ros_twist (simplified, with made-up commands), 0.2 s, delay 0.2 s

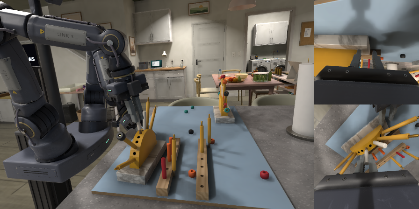R 454 -229 182, 16 11 -98, 57 80 18, 11. L 448 -87 55, 70 -20 -68, 26 97 -2, 30. Base. Camera 648 -762 361, -23 94 -25, 97 22 -7

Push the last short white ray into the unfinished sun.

right_twist: {linear: {x: 0.001, y: 0.009, z: -0.024}, angular: {x: 0.00, y: 0.00, z: 0.00}}
right_gripper: {position: 0.000}
left_twist: {linear: {x: 0.000, y: 0.000, z: 0.000}, angular: {x: 0.00, y: 0.00, z: 0.00}}
left_gripper: {position: 0.030}
cmd_vel: {linear: {x: 0.000, y: 0.000}, angular: {z: 0.00}}
